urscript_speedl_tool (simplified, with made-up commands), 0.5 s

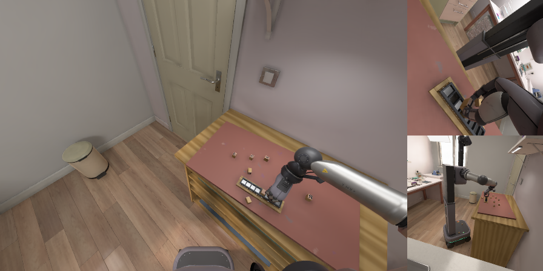R 261 558 200, -4 97 25, -59 18 -79, 8, tips 12 24 104, 13 53 105, 5 38 54, -8 35 49. Base. Head 0 48. Camera 1489, 0 74 67, 100 0 0

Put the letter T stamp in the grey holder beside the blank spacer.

speedl(in_tool([0.004, 0.004, 0.021, 0.00, 0.00, 0.00]), a=5)
rq_move(255)
set_thumb([0.000, 0.000, 0.000])
set_index([0.000, 0.000, 0.000])
set_middle([0.000, 0.000, 0.000])
set_ring([0.000, 0.000, 0.000])
set_base([0.000, 0.000, 0.000])
set_head([0.00, 0.00])
